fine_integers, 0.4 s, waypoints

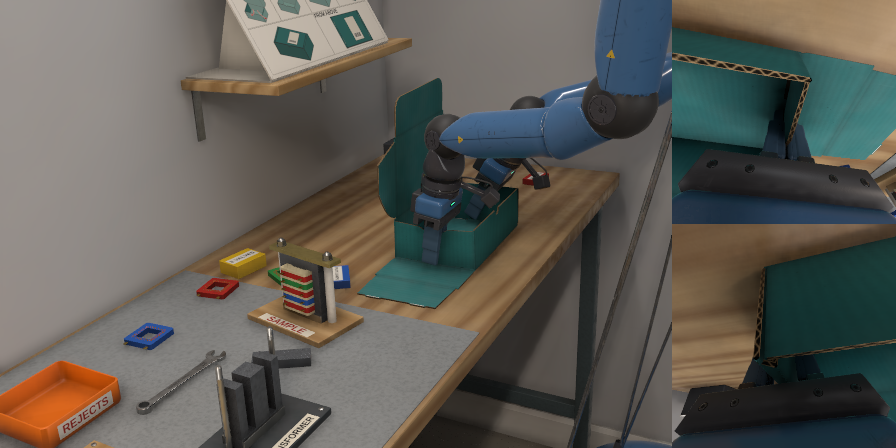R 444 -110 27, 48 -2 -88, -1 100 -2, 29. L 433 125 19, 15 0 -99, -1 100 0, 6. Base. Camera -144 1323 595, 51 -78 -36, -85 -52 -7
44381,-11009,2664,-189,26442,-266,2853,43262,12455,1852,-108,29942,29,642,0,0,0

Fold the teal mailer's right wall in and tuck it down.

44551,-10904,2664,-161,26175,-123,2847,43369,12624,876,-87,29915,-14,0,5,-58,4
